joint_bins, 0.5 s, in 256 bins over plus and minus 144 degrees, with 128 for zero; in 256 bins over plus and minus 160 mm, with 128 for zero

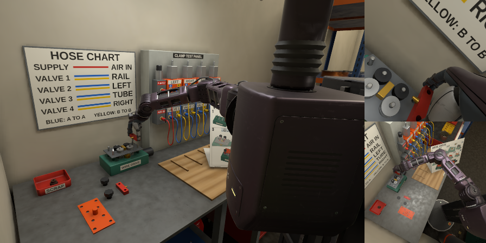R joints 91 83 -107 82 60 -50 59, 462 -565 130, 0 0 -100, 70 -71 0, 65, tips 13 3 105, 20 81 106, 5 79 105, -8 35 48, -18 35 42. Torso joints 727. Base. Camera 203 325 497, 4 -95 -30, -100 -5 4

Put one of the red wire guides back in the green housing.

128 128 128 128 128 128 128 159 128 128 128 128 128 128 128 128 128 128 128 128 128 128 128 128 128 128 128
